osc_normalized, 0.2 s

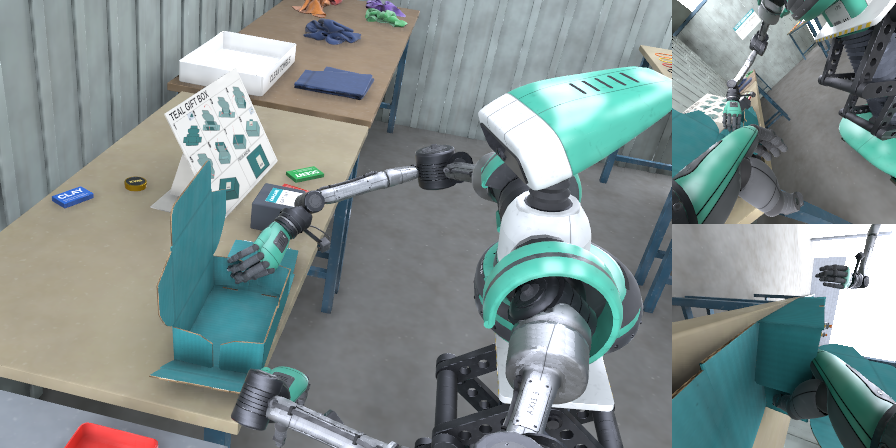R 614 -116 836, 76 19 -62, -24 97 0, 0, tips 16 38 125, 22 51 126, 5 52 124, -12 50 121, -28 50 109. L 414 275 859, 1 -20 -98, 11 97 -20, 62, tips 15 -9 125, 21 -85 126, 4 -85 125, -13 -87 122, -27 -88 109. Base. Camera 306 1053 1683, 8 -86 -50, -98 -17 12

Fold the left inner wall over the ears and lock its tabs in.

[0.000, 0.000, 0.000, 0.000, 0.000, 0.000, 1.00, 0.000, 0.000, 0.000, 0.000, 0.000, 0.000, 0.000, 0.000, 0.000, 0.000, 0.000, 0.000, 0.000, 0.000, 0.000, 0.132, 0.232, 0.013, 0.064, 0.019, -0.012, -0.29, 0.000, 0.000, 0.000, 0.000, 0.000, 0.000, 0.000, 0.000, 0.000, 0.000, 0.000, 0.000, 0.000, 0.000, 0.000, 0.000, 0.000, 0.000]
